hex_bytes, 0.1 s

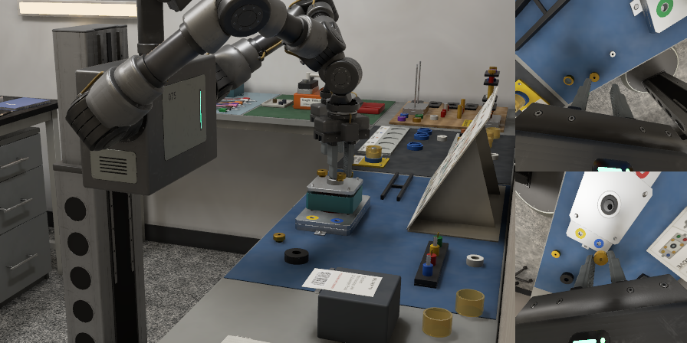R 178 433 1510, 0 100 0, 92 0 39, 25. L 195 467 1849, 0 100 -1, -91 0 -41, 36. Base. Camera 566, 0 28 96, 100 0 0

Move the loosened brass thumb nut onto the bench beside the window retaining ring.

77C76F82F7F97FEA21D188C88547D8804806A15A9C800800800
